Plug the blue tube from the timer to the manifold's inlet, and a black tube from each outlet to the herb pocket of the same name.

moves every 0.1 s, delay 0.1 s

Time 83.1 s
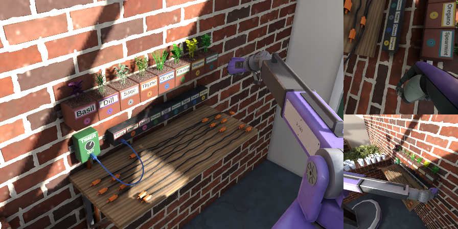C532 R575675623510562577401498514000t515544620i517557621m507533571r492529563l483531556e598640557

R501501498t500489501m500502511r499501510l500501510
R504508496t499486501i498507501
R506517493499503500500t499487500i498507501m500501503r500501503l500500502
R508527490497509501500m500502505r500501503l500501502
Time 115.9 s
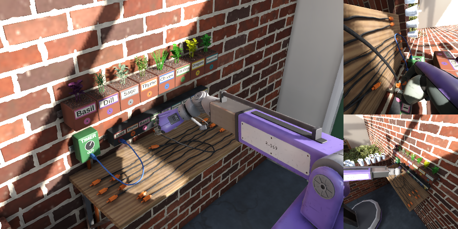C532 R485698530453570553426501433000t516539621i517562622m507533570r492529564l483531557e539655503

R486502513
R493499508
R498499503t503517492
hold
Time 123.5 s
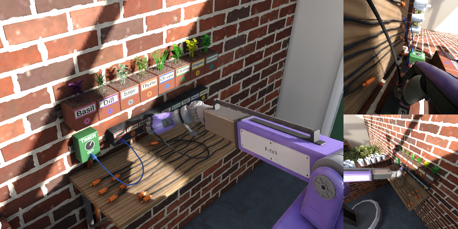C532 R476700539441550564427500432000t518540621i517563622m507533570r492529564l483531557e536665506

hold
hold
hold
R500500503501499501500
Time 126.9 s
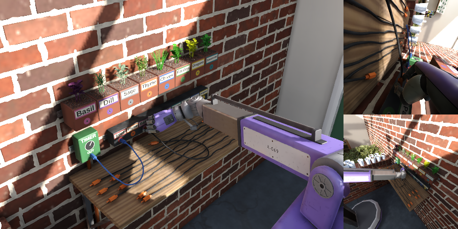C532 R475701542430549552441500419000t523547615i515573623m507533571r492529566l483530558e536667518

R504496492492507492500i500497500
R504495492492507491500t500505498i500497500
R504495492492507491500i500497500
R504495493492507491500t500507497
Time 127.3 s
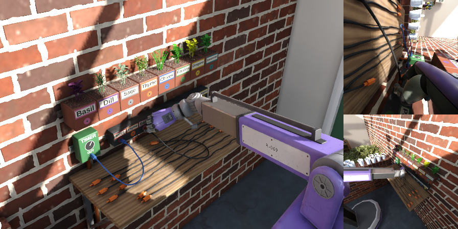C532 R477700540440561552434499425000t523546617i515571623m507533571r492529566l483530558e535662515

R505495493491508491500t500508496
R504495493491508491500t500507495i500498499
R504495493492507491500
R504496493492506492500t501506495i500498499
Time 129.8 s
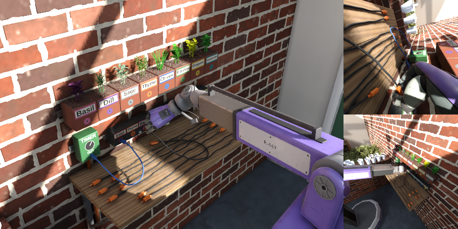C532 R480699536460579547424500435014t515525622i515571623m506536587r492532578l482532570e531653511

R501504500t500502500i500495499
R500504500t500505500i501492499
hold
Rt500504500i500499500
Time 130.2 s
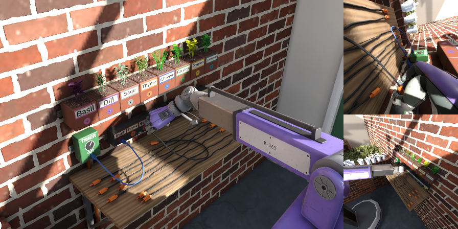C532 R480700536461579547423500436009t515527622i515565622m506536587r492532578l482532570e531654511

Rt500504500
Ri500501500
Rt500504500i500499500
Rt500504500i500499500
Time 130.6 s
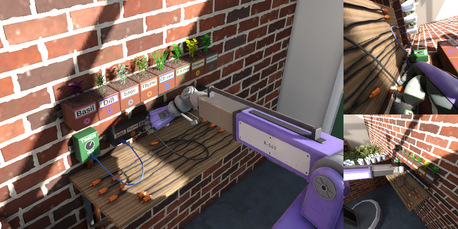C532 R479700536461579547423500436004t515532622i516565622m506536587r492532578l482532570e531654511

Rt500504500
Rt500504500i500498500
Rt500504500
Ri501497499
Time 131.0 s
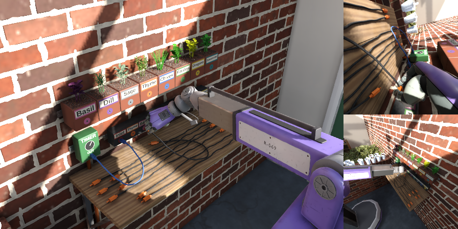C532 R479700536461579547423500436000t515536622i516564622m506536587r492532578l482532570e531654511

Rt500504500i501496499
hold
Rt500504500i499503501
Rt500504500i499505501
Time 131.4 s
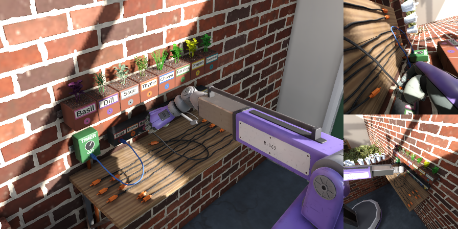C532 R479700536461579547423500436000t515539622i516561622m506537587r492532578l482532570e531654511

Rt499504500i499503501
Ri500499500
Ri500496499
Ri501495499
Rt500504499
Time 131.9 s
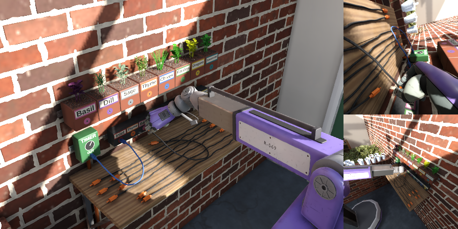C532 R479700536461579547423500436000t515540623i516563622m506537587r492532578l482532570e531654511

Ri500502501
Rt500502499i499507501
Rt500510496i500499500m500498498r500499498
Rt501518492i501488497m500498496r500499496l501499497
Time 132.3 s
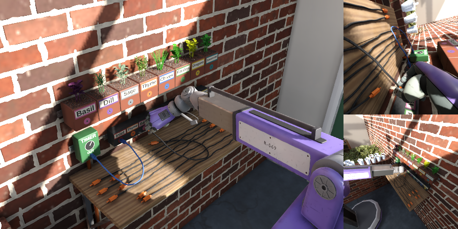C532 R479700536461579547423500436000t516541623i516563622m506537587r492532578l482532570e531654511

Rt502525488i503478494l502499496
Rt499501500i500498500m500499500r500500501l500501501
Rt500509496i501490498m500498499r499500500l500501501
Rt500510496m501498497r500499497l500500499
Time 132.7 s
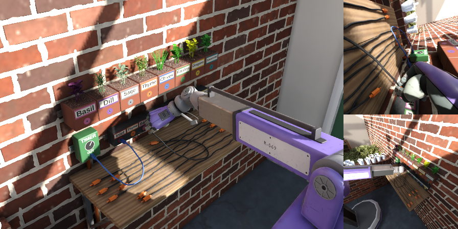C532 R479700536461579547423500436000t516544622i516560622m506537585r492531576l483531567e531654511

R500499501t500512495i502489497m501498496l501499496
R500499502t500513495i502488497m501498496r500499496
Rt500515494i502487496m500498496r500499496l501500497
R500499502t500516493i502485496m500498496r500499496l501500497
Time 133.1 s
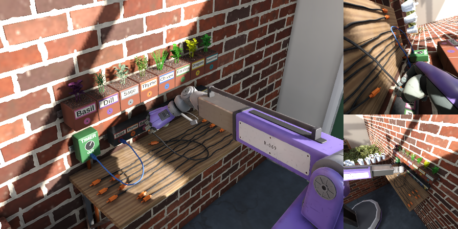C532 R479700536461579547423500436000t516543622i516560622m506537584r492530573l483531565e531654511

Rt500517492i502484495m500498496r500499496l501500497
R499499502t501518492i503483495m500498496r500499496
R498499504t501519491i503482494m500499496r500500496l501500498
R496499506t501520490i503481493m500499496l501500498
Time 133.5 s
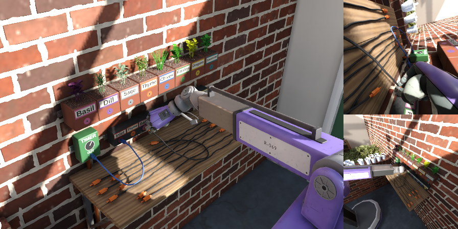C532 R479700536461579547423500436000t517543622i516559622m506536581r492529570l483531561e531654512

R495500508t501522490i503480493m501499496r500500497l501500498
R494500509t501523489i504479492m501499496r500500496
R493501510i504478492m500499496l500500498
R493502511m500499496r500500497
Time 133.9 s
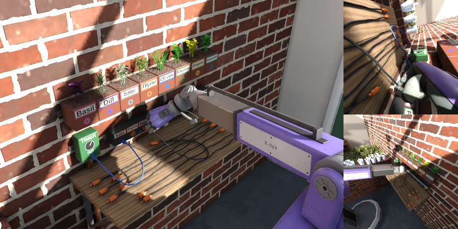C532 R479700537461579547424500436000t518544622i518559622m507535578r492529567l483531559e530654513

R492502512500501501500
R492502513m500499496r500500498
hold
hold
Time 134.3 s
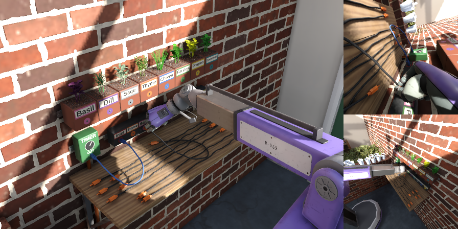C532 R478700538460579546424499435000t518544622i516560622m507534574r492529565l483531557e529654515

Rm500499497
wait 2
R497502504
R500502498
R501502496
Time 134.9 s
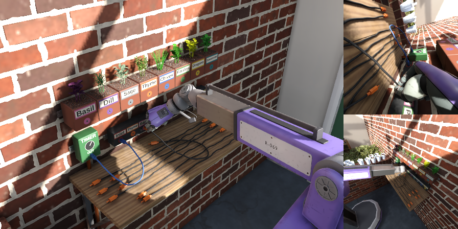C532 R478700538460579546424499435000t519544622i516560622m506533571r492529564l483531557e529654514

R502501495i504477492
Rt499513493i503483495m500500502r499500502l501500502
R501500498t498498498i501496499m500501509r499502506l500501509
Rt497486500i499504501m500502514r499501508
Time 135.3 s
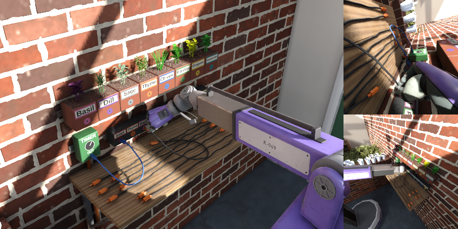C532 R478700537460579547423499436000t518544622i516560622m506533571r492529564l483531557e530654512

Rt497485500i499506501m500502508l499501511
Rt498486501i499507501r500500506l500501507
R501498499t499497500i500501500m500502505r500501504l500501505
R503492497t500498500i500502500m500501505r500501503
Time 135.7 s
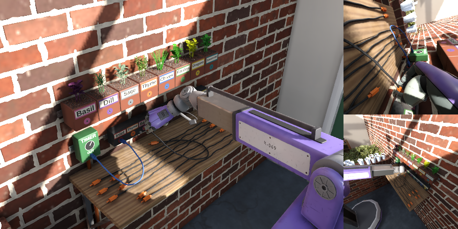C532 R478700537460579547423499436005t515530622i515565623m506535582r492530574l482531568e530654512

R506484494t500498500i500503500r500501502l500501502
R510473490500499500500
R514464486500498501500
R519452484501495501500
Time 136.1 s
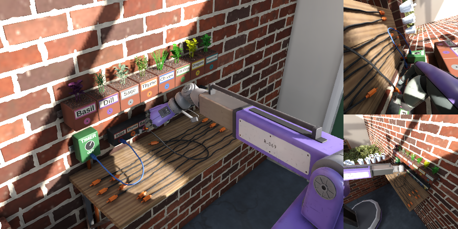C532 R480695535460579547423500436009t515528622i515568623m506536587r492531578l481532570e532650510

R524444483502492502500
R528441486503486504500
R529443489504481506500
R528452497505476508500
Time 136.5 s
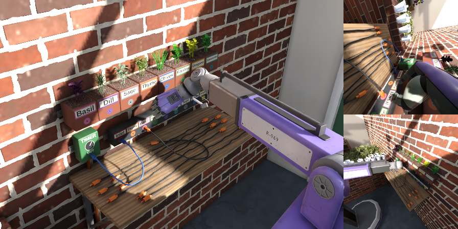C532 R487678529456577545428500430011t515527622i515568623m506536587r492531578l481532570e540634506

R526462503505473508500
R522473510505472508500
R517484514505473508500
R508501521505474508500
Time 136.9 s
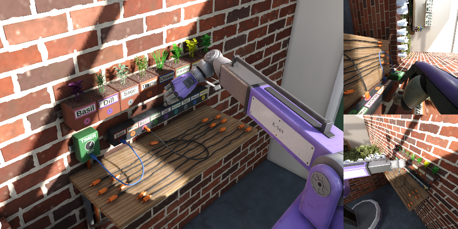C532 R497659528434568531457499409011t515527622i515568623m506536587r492531578l481532570e549624516

R499516525505478507500
R493525524503485504500
R491525517501493502500
R491520511
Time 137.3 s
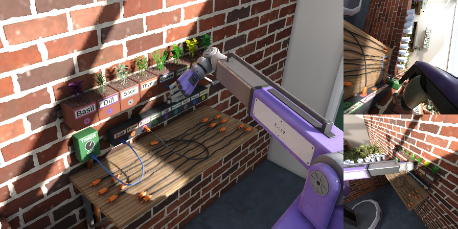C532 R498663536422560514485503401011t515527622i515568623m506536587r492531578l481532570e548629533

R493516508500499500500
R496508504
hold
hold
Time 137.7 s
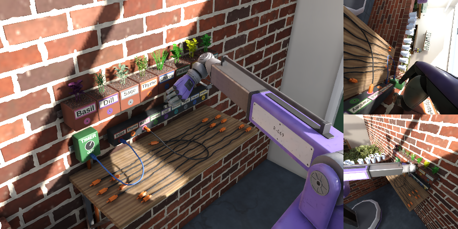C532 R495670539421560511488503401011t515527622i515568623m506536587r492531578l481532570e544635538

R501499499
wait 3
R501501499
R501505499e501506499
R501512500e500513500
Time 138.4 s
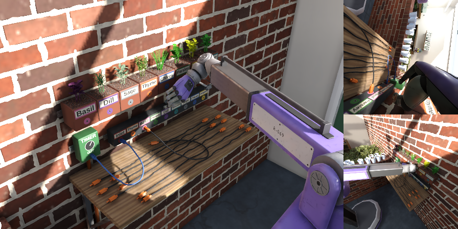C532 R495670539421560511488503401011t515527622i515568623m506536587r492531578l481532570e544635538

R501520500e501521500
R501526500e501527499
R501526499e501527498
R501523499e500524499
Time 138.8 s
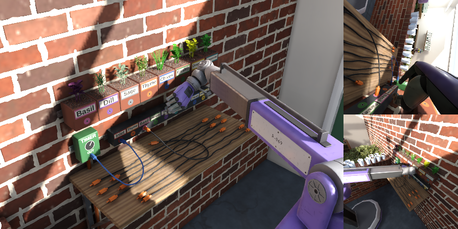C532 R495679539421560511488503401011t515527622i515568623m506536587r492531578l481532570e544642538

R500521499e500522499
R500518499e500519499
R500516499e500517499
R501514500e501516499
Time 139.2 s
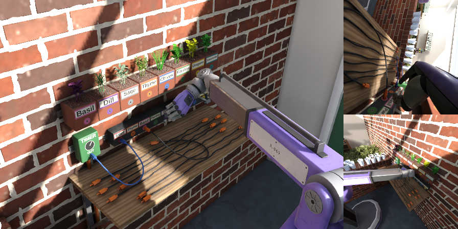C532 R495687539421560511488503401011t515527622i515568623m506536587r492531578l481532570e544651538

R501518500e501520499
R501520500e501522499
R501523499e501524499
R501521499e501522499
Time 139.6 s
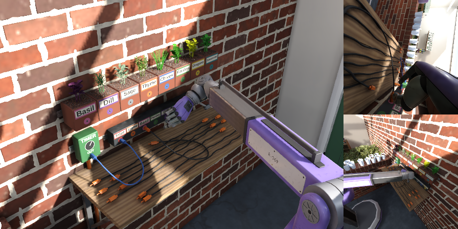C532 R495695539421560511488503401011t515527622i515568623m506536587r492531578l481532570e544658538

R501518499e500519499
R500517499e501519498
R500516499e500518499
R500512500e500514500
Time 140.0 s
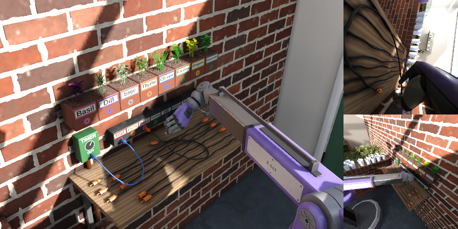C532 R495702539421560511488503401011t515527622i515568623m506536587r492531578l481532570e544666538

R501506500
hold
R501500499
hold
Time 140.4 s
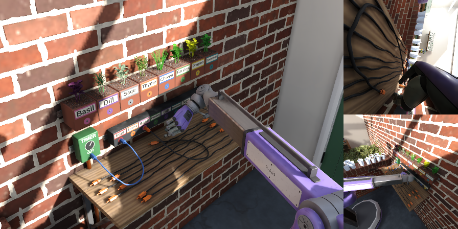C532 R495705539421560511488503401011t515527622i515568623m506536587r492531578l481532570e544670538

hold
R499506502501501500500
R498514505
R495521508
R493524509500501500500
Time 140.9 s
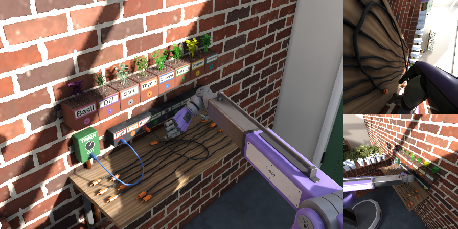C532 R494708541421560513487503401011t515527622i515568623m506536587r492531578l481532570e544672538

R490524508500502500500
R487521505
R486514501501501500500
R487508498
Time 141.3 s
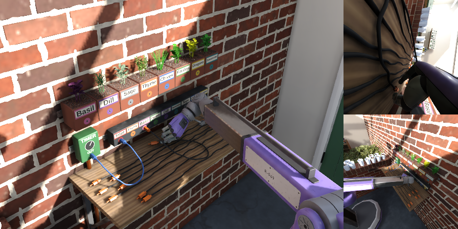C532 R490717544421560514485503401011t515527622i515568623m506536587r492531578l481532570e541680541

R488504497
R489502497
R488501497
R489500496
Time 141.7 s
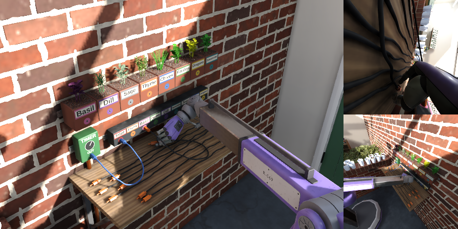C532 R485719543421560514485504401011t515527622i515568623m506536587r492531578l481532570e536682541

R493500497
hold
R501500500
Rt500504500
Rt500505500i500498500
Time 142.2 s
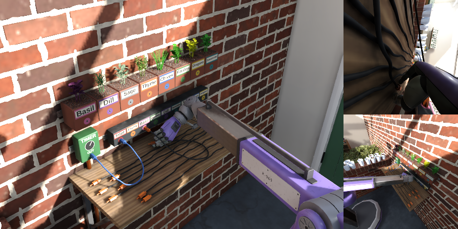C532 R482720542421560514485504401011t515527622i515569623m506536587r492531578l481532570e533683540

Rt500505500
Rt500504500
Rt500504500i500497500
Rt500504500i500497500
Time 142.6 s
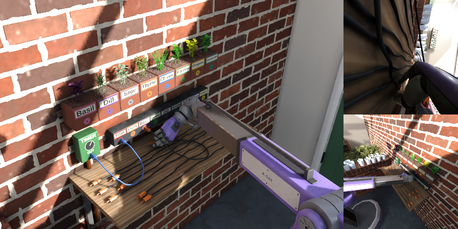C532 R482720542421560514485504401005t515532622i515568623m506536587r492531578l481532570e534683540

Rt500504500i500497500
Rt500504500i500495499
Rt501503499l501500500
Rt502509496i502489498m500499497r500499497l501499498
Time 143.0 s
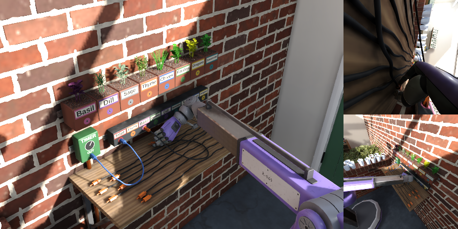C532 R482720542421560514485504401001t515535622i515566623m506536587r492531578l481532570e534683540

Rt503516493i503483496m500498496r500499496l502499496
Rt502516493i503482496m500498496r500499496
Rt501508497i502489498m500498496r500499496l502500496
Rt501510496i502487497m500498496r500499496l502500496
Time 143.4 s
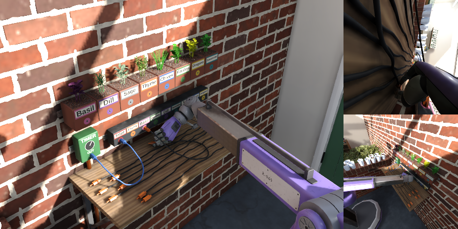C532 R482720542421560514485504401000t516537621i516563622m507534583r492530575l483531567e534683540

R503499497t500508497i501490498m500499496r500499496
R508498492t500511496i501488497m500499496r500499496l501499496
R514495486t500509497i501490498m500499496r500499496l500499496
R517489482t500507498i501493499m500499496r500499496
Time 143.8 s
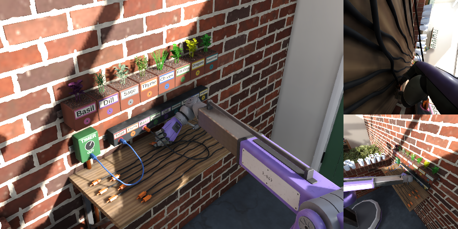C532 R484720540421560514485504401000t515536621i516563622m507533578r492529571l484531562e535683539

R516485483m500499496r500499496l500500497
R512483487m500499496r500499496
R507486493i501494499m500500496r500500496l500501498
R503489497
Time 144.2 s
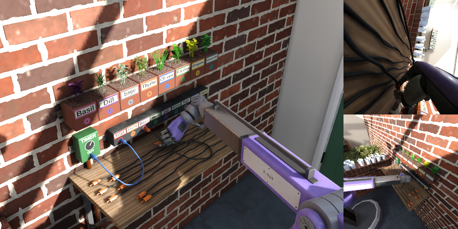C532 R489715535421560515485504401000t515535622i516563622m507532574r492528567l483531558e540678533

R501490499
R501489499t501511497i501491498m500501498r500501498
R501491499
hold
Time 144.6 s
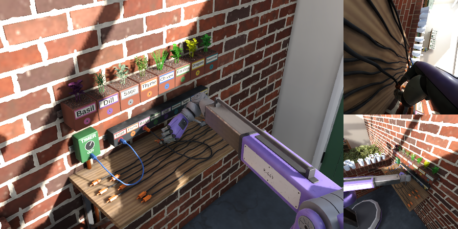C532 R490711534421560514485504401000t515536622i516563622m507533571r492528565l483531557e540675532

R500498500
hold
hold
hold
R505498502
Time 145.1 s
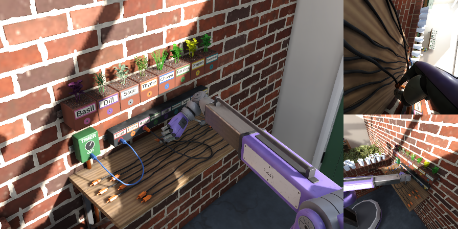C532 R489710535421560514485504401000t516537622i516563622m507533570r492529564l483531557e540674532

R510496505
R514495507
R515495507
R516495508
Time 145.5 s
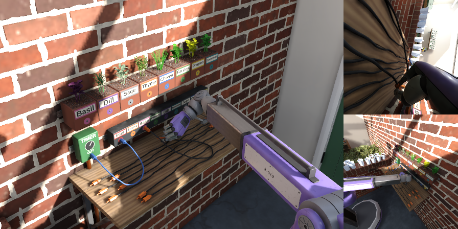C532 R492709536421560514485504401000t516537622i516563622m507533570r492529564l483531557e543673533

R515495508
R514495507
R512495506
hold
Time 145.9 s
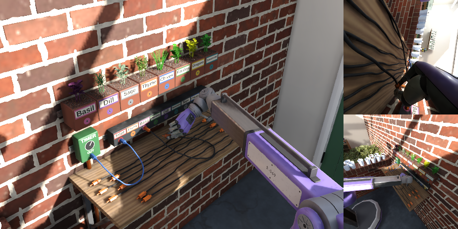C532 R498708539421560514485504401000t516537622i516563622m507533570r492529564l483531557e548672536

R503498501
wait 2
Rt500508497r499500498
hold
Rt499507497i501493498r499500499
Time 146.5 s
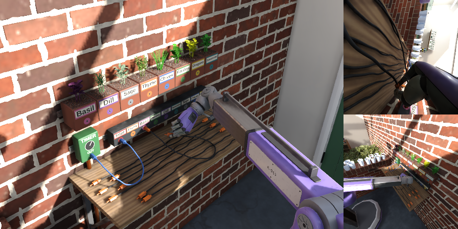C532 R500707540421560514485504401000t516537622i516563622m507533570r492529564l483531557e549671537

Rm500500501l501500502
Ri501494499r500501500
Rm500500502
Rt501506498l501500502
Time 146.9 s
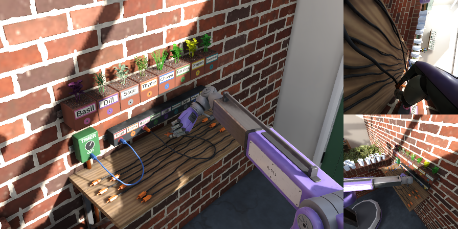C532 R500707540421560514485504401000t514537621i516563622m507533571r492529565l483531557e549671537

Rm500500502
hold
Rt501508497i501492498r499500500l501500502
R501498500t502514495i502487497
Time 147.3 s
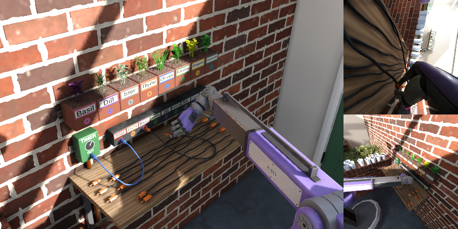C532 R500707540421560514485504401000t515537622i516562622m507533573r492529565l483531558e549671537

R501496500t502516494i502485496m500500499r500500498l501500501
R501494500m500500498l500500499
R500493499t502516493i503484495r500500497
Rm500500498
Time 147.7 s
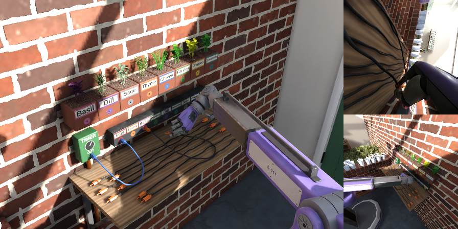C532 R500706540421560514485504401000t515538622i516562622m507533572r492529565l483531558e549671537

hold
hold
hold
R501497499
R501493499e500494500
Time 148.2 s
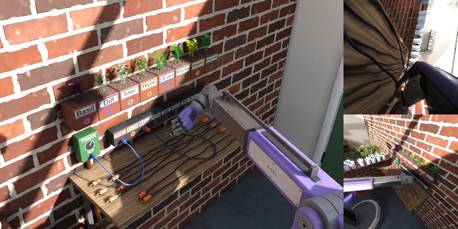C532 R500705540421560514485504401000t515538621i517562622m507533571r492529565l483531557e549670537

R501486500e500487501
R501478500e499479501
R501472500e499473500
R501469499e500471500
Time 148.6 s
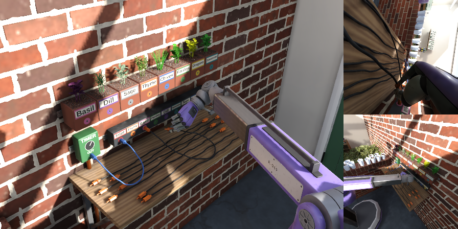C532 R500699540421560514485504401000t515538621i517562622m507533571r492529565l483531557e549665537

R501473499e499474500
R500475499e499476501
R500476499e500477500
R500476499e500477500
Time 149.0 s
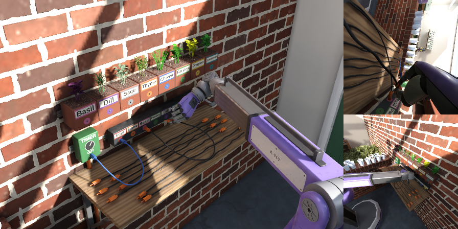C532 R500689540421560514485504401000t515538621i517562622m507533571r492529564l483531557e549655537

R501475499e500476500
R501476500e500477501
R501477500e500478501
R501479500t503515494i501484496r500500498e500480501
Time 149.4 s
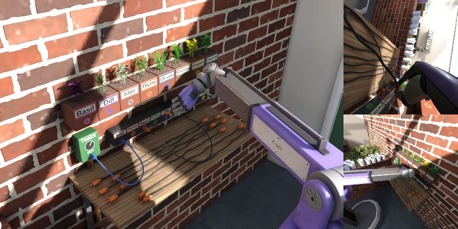C532 R500680540421560514485504401000t515538621i517562622m507533571r492529564l483531557e549646537

R501479499e500480500
R501479499e500480500
R500482499e500482500
R500488499e500488500
